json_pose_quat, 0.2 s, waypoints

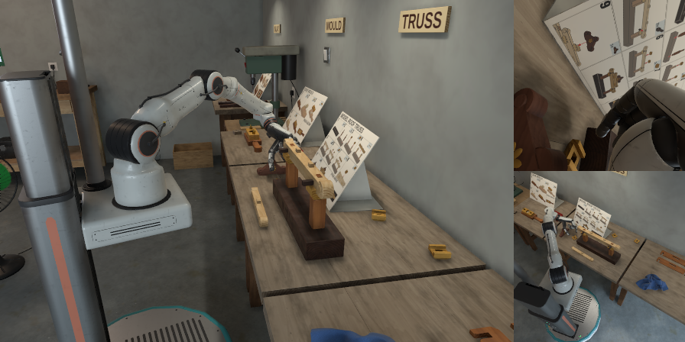R 638 192 66, -48 -52 -70, 73 -68 1, 38, tips 22 25 177, 22 108 178, 9 62 105, -15 57 94, -30 55 84. Base. Camera -18 -1046 592, 37 86 -36, 91 -41 -2
{"arm": {"position": [0.638, 0.192, 0.066], "rotation": [0.157, 0.846, 0.368, -0.351], "gripper": 0.038, "thumb": [0.022, 0.025, 0.177], "index": [0.022, 0.108, 0.178], "middle": [0.009, 0.062, 0.105], "ring": [-0.015, 0.057, 0.094], "little": [-0.030, 0.055, 0.084]}, "base": [0.000, 0.000, 0.000]}

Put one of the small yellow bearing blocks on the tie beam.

{"arm": {"position": [0.629, 0.180, 0.044], "rotation": [0.155, 0.847, 0.372, -0.347], "gripper": 0.036, "thumb": [0.022, 0.026, 0.177], "index": [0.022, 0.107, 0.178], "ring": [-0.014, 0.057, 0.094], "little": [-0.030, 0.055, 0.085]}}
